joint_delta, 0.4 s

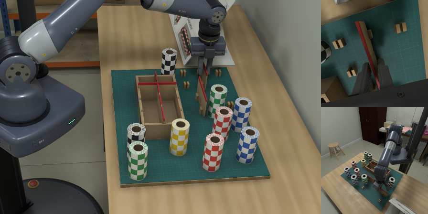R joints -59 59 51 0 70 -76, 370 518 931, 0 0 -100, 71 71 0, 16. Torso joints 528. Base. Camera 1031 -662 1861, -44 63 -63, 79 61 6

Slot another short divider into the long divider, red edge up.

R500500499500501500484 B500500500
